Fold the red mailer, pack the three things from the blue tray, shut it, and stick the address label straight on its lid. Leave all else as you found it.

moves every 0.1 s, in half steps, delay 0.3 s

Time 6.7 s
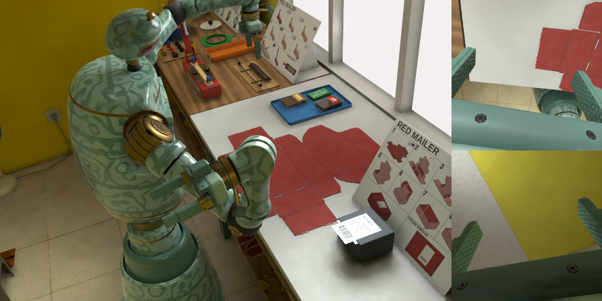C535 R446642420408501460539480410110e479707464 L500686672499600500524500403110e430643685

R578458562472502568500e415526455
R589474570470502569500e414516454
R603486585463502573500e414506454
R625498616450496583500e416498457
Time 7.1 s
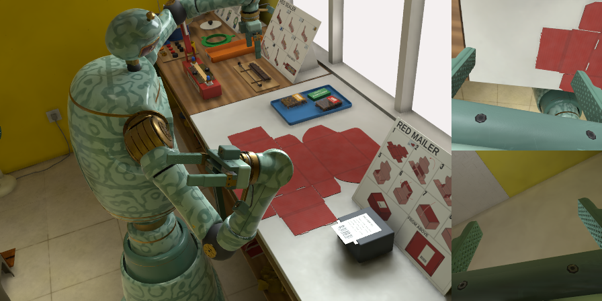C535 R459630430417455465546481413110e466713456 L500686672499600500524500403110e430643685

R642518646441488592500e423492463
R643546661439480593500e434490471
R632576660440474590500e446488478
R619598653447472587500e459488480
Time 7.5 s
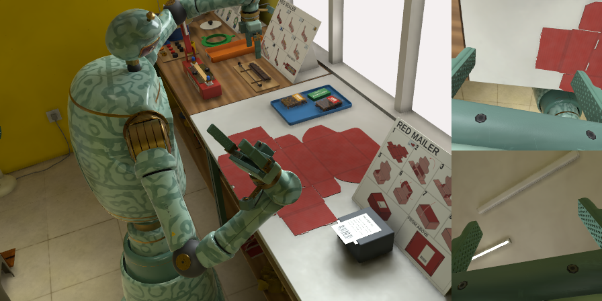C535 R488630457468405493561486422110e444715445 L500686672499600500524501403110e430643685

R607604641458476581500e482490487
R599592630467480573500e511498499
R594566625472482561500e541502511
R586544627472480552500
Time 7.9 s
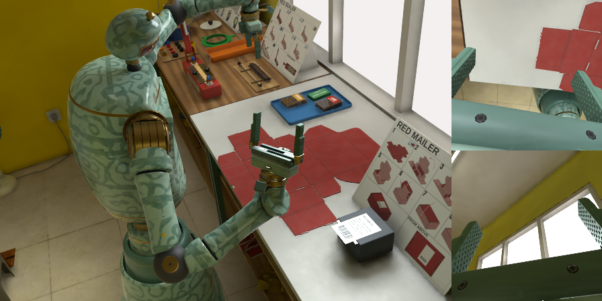C535 R512647488523406526579502438110e437714442 L500686672499600500524501403110e430643685

R572538634470478547500
R550540640466476544500
R529544642460472540500
R507548640454468534500
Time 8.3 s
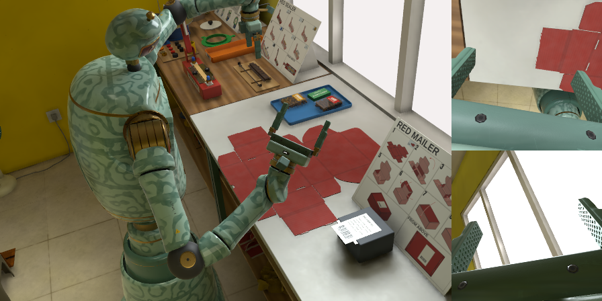C535 R533663520554435553582526449110e449714446 L500686672499600500524501403110e430643685

R487554630450468530500e574462514
R470558618446466527500e567464518
R456562605444464522500e567458518
R446566585441466516500e564452515
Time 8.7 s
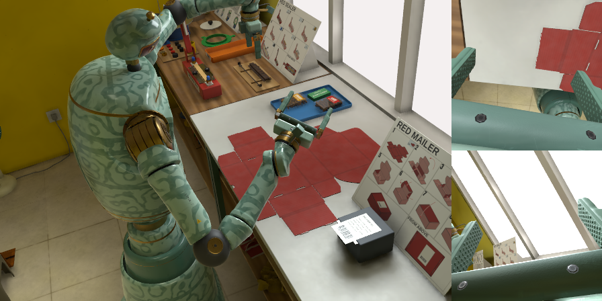C535 R535675551552472581584533458110e465711452 L500686672499600500524501403110e430643685

R442568563439466513500e559448515
R438566542439466508500
R439564522440468505500
R444562504439470504500
